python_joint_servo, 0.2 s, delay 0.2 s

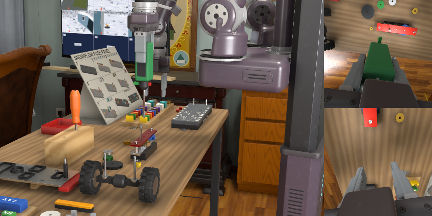R joints -27 18 44 97 -2 21 -79, 362 -40 167, 1 -1 -100, 95 31 0, 49. L joints 1 -16 31 127 1 37 5, 285 190 315, 0 -1 -100, 11 -99 1, 46. Torso joints 832. Base. Camera -306 1345 461, 41 -89 -22, -91 -42 2
right.servo_j([-0.467, 0.312, 0.767, 1.695, -0.040, 0.364, -1.377])
right.gripper.move(0.049)
left.servo_j([0.011, -0.277, 0.542, 2.224, 0.013, 0.651, 0.085])
left.gripper.move(0.046)
torso.move(0.832)
base.move(0.000, 0.000, 0.000)

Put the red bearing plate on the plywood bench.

right.servo_j([-0.720, 0.433, 0.727, 1.569, -0.001, 0.409, -1.072])
right.gripper.move(0.052)
left.servo_j([0.433, -0.303, 0.539, 2.258, -0.012, 0.649, -0.348])
left.gripper.move(0.036)
